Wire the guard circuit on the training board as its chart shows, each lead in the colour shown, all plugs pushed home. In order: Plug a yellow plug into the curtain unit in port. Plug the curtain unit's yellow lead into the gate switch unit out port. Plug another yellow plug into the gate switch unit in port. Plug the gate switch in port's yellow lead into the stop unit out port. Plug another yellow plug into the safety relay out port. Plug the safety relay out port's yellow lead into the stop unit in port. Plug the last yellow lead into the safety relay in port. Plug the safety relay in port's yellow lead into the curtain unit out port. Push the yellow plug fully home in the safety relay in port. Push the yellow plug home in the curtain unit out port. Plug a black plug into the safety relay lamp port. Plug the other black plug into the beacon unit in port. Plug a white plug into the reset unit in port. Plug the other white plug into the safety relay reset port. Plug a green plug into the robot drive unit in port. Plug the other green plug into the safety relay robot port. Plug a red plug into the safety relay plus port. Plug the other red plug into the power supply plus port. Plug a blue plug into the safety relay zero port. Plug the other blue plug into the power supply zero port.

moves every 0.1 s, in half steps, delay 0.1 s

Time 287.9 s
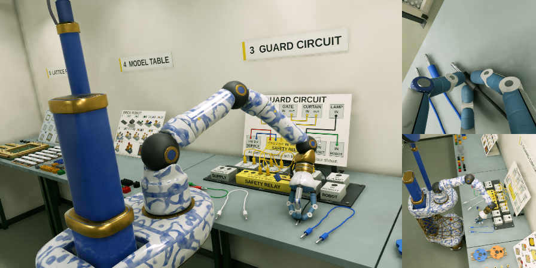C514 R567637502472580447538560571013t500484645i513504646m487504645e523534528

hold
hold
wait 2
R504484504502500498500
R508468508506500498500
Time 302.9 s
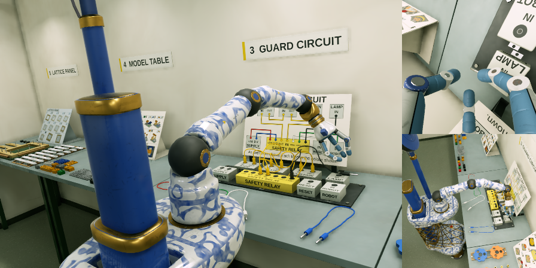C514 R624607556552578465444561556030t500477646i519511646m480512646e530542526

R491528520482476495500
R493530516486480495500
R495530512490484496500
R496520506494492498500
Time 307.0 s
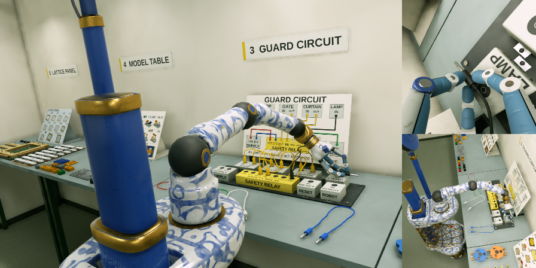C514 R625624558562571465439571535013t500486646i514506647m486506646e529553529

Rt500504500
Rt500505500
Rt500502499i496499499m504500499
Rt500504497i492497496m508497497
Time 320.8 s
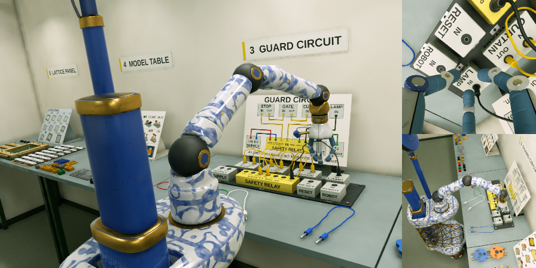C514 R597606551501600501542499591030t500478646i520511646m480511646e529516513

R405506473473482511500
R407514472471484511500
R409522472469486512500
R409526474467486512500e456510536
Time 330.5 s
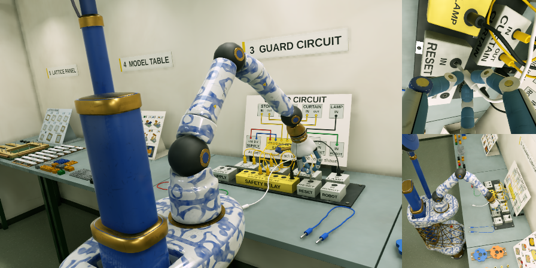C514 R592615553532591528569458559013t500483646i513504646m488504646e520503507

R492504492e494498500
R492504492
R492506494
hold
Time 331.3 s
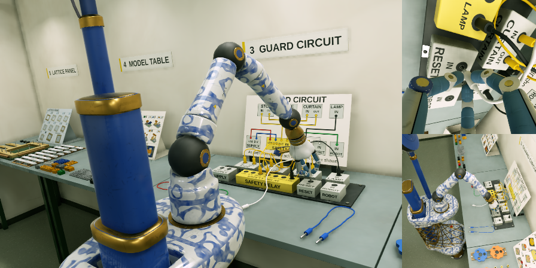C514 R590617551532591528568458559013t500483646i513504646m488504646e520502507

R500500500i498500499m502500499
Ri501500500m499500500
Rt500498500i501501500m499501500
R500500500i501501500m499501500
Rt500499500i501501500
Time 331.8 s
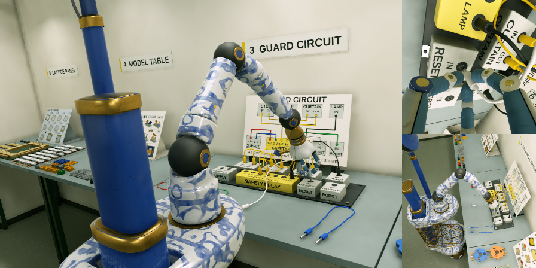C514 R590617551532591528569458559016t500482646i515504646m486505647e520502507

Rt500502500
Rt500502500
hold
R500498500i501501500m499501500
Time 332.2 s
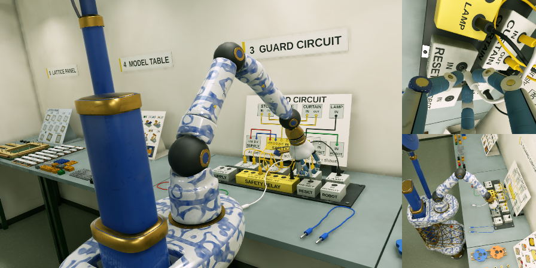C514 R590617551532591528569458559016t500483646i515505646m486505646e520502507

R500496500498500502500t500499500i501503500m497503500
R502488502490500510500t500498501i501504500m498504500
R502478506483500521500
R502478508479500525500
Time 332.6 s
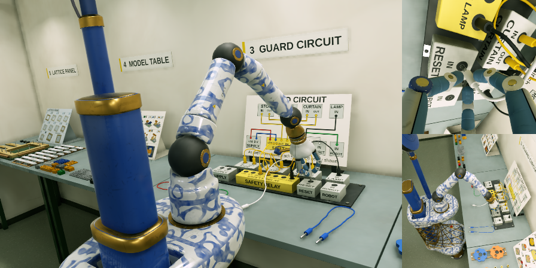C514 R590616551529592525570462561020t500482646i516507646m484508646e518503509

R502482506479500523500
R500490502485500515500i501501501
Ri501502501
hold
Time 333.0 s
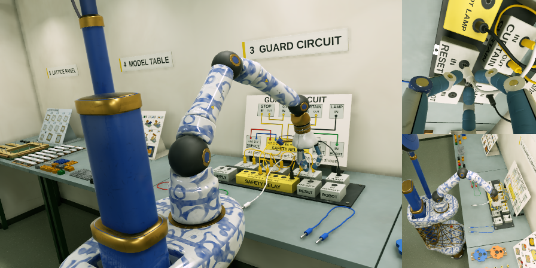C514 R590612552513598511574482565022t500481647i517509647m484509646e518509515

hold
R502500500500502500500t500505500i495497500m504498500
hold
R502500500t500505500i495497499m504498500
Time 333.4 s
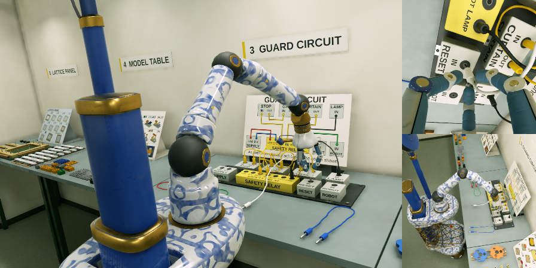C514 R590612552513598511575483564021t500482647i516510647m484509646e518509515

Rt500504500i495497499m504497500
R500500498t500503499i495497498m504498498
R500502494t500509495i488493493m512493493
R500506494t500501499i499499499m502499499
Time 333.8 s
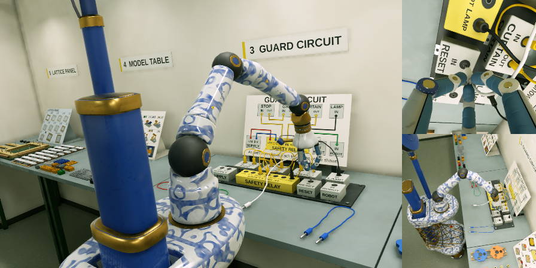C514 R590612552513598511575483564006t500489646i509505646m490506646e518509515

R500510496t500503499i496498498m505498498
R500514498
R500520500
R498526500500500502500t500502499i495498498m505498498
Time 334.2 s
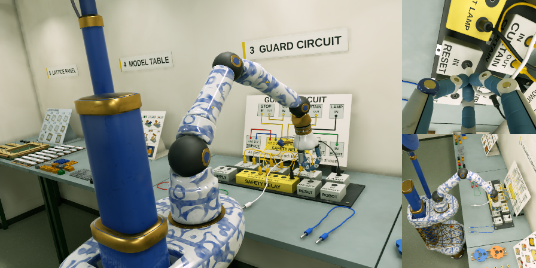C514 R590614551514598511575482564002t500492645i508503645m492504645e519510515

R498526500t500503498i494498497m506498497
R500530500t500504498i493497497m507497497
R500532500t500504498i492497496m508497496
R498522500t500505498i491496496m509496496
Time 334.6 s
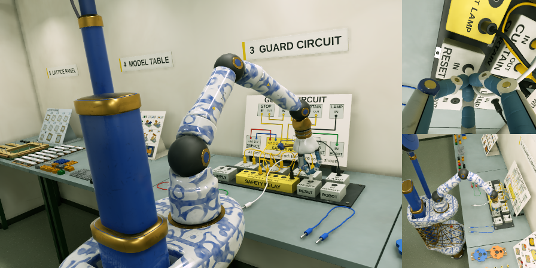C514 R590618551513598512575482564001t500492644i508503644m492503644e521512516

Rt500506497i490496495m510496495
Rt500506497i489496495m511496495
Rt500507496i488495494m512495494
R500514500
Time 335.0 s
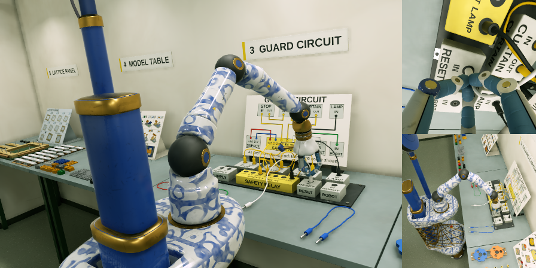C514 R590619551514598512575482564000t500493644i508503644m492503644e521512516

R500510500t500501498i493498496m507498496
R500506500t500492501i504504501m497504501
R500504500t500485503i511508503m489508503
R500500500t500486503i512509503m488509503
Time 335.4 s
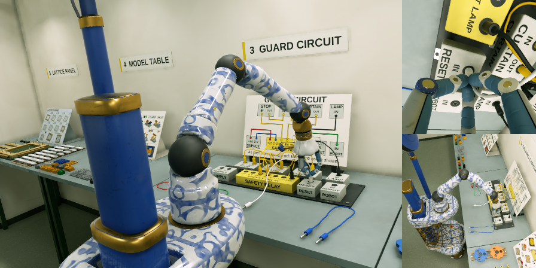C514 R590619551513598512575482564005t500489644i509503644m491504644e521512516

R500496502i511508503m490507503
R498486500m496503501
R494464500498500504500i504503501
R488446499494500508500
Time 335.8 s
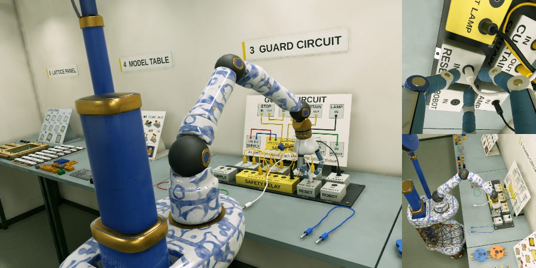C514 R590615551512599511575484564031t500477647i521512647m480512647e520510515

R480450497489502513500i500501500
R470464497483502519500i498499500
R462482496479502525500
R452498492477502527500
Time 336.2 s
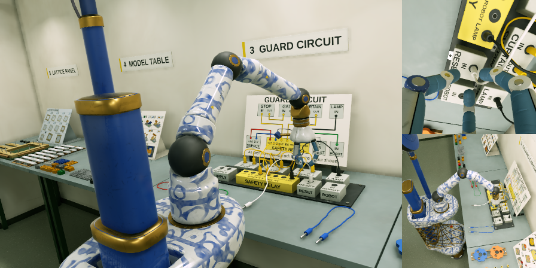C514 R583607550499600500577501564031t500477647i521512647m480512647e518510516

R441512491477502529500e501532526
R435522489475502529500e501536528
R431528489475502529500
R429530487477504529500
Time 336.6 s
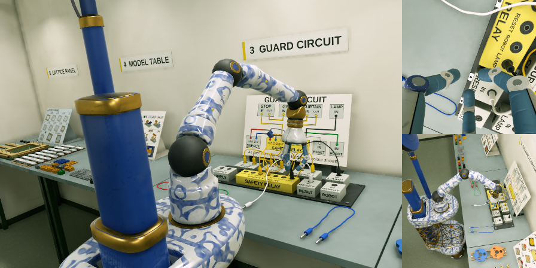C514 R569611547479596483575528560031t500477647i520512647m480512647e518517521

R429532487477504529500
R427532487477502531500
R427532487477502531500
R429534487477504529500
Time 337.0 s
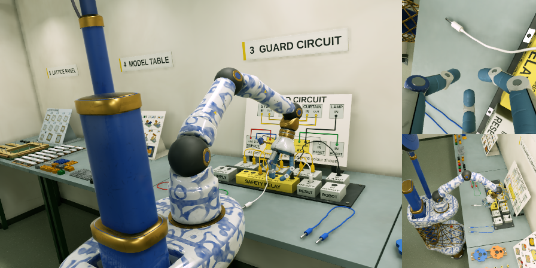C514 R553617544458585468567553552031t500477647i520512647m480512647e519524525

R431536489479504529500
R433538489481502527500
R437540487483502525500
R445540489485502521500
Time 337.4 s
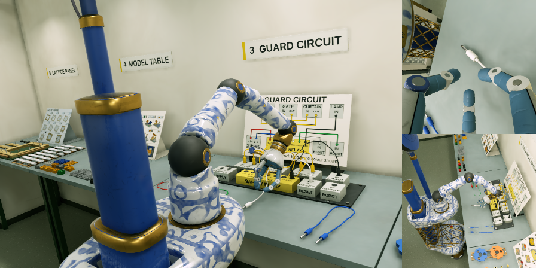C514 R539624541444572458557570543031t500477647i520512647m480512647e520531529

R468526494491502514500
hold
hold
hold
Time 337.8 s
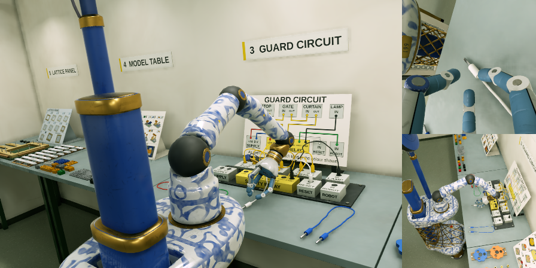C514 R533628540438564455551577538031t500477647i520512647m480512647e521538531

R486514491500502498500
R473526479500506498500e484496507
R477530481
R488528491
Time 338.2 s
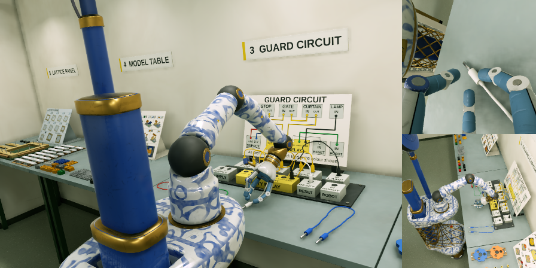C514 R530632537437564457553577537031t500477647i520512647m480512647e519537531

R496522496
R498518498
Ri500501500
hold
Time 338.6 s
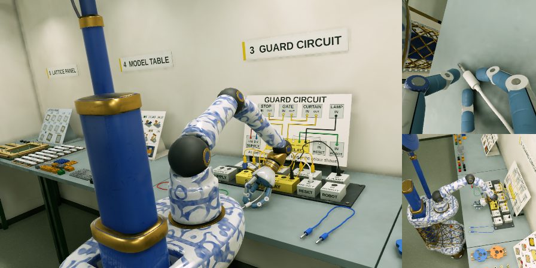C514 R529636537437564457553576537027t500477647i520507646m481508646e519540532

Ri500505501m499505501
Ri500506501
Rt500503500i497504501m502503501
Rt500506500i495502501m504502501
Ri495501501m504501501
Rt500506500i495501501m504501501
Rt500506500i495501501m504501501
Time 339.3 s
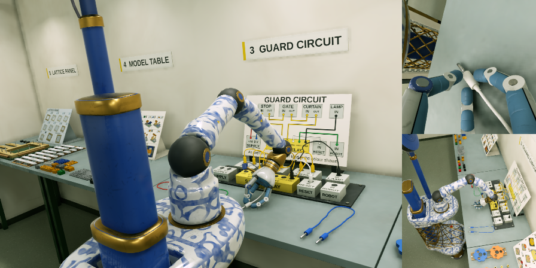C514 R529637537437565457553576537019t500483647i516506646m484506646e519540532

Rt500506500i495500501m505501501
Rt500506499i494500500m505500500
Rt500501499i497501499m502502499
Rt500504498i493499497m506500497
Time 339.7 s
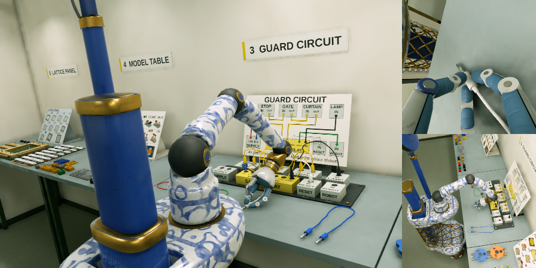C514 R529637537437565457553576537011t500488647i513504648m486505647e519540532

Rt500507496i489497494m511497495
R500502500t500509495i487496493m513496494
Rt500508496
hold
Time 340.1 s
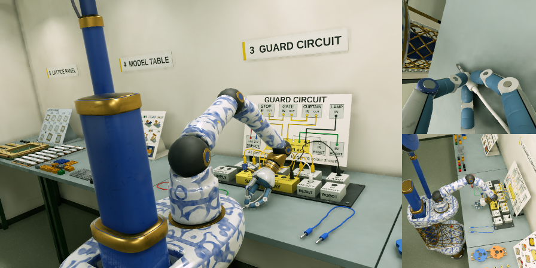C514 R529637537437564457553576537009t500489646i512504646m487504646e519540532

hold
Rt500497500i493497497m507498497
hold
Rt500497500
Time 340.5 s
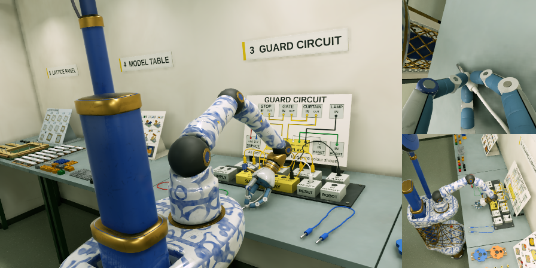C514 R529637537437564457553576537009t500489646i512504646m487504646e519540532

Rt500496499i492499496
hold
Rt500496500i492499497m506500498
hold
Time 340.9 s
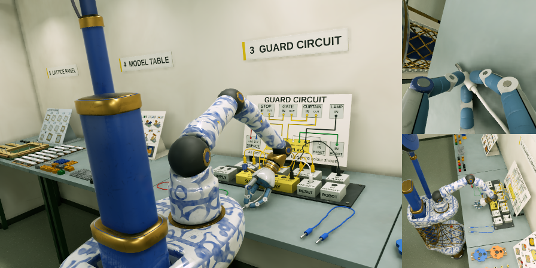C514 R529637537437564457553576537013t500483645i512503646m486503646e519540532

hold
hold
R502486502502500498500
R502472504504498494500
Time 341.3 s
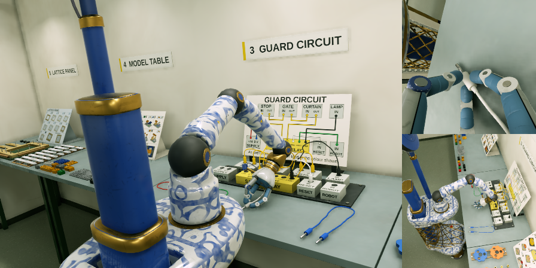C514 R529637537437565457553576537014t500481646i512503646m486504646e519539532

R506460508508496490500
R511454514511492485500
R517448519513488479500
R519444525517488475500
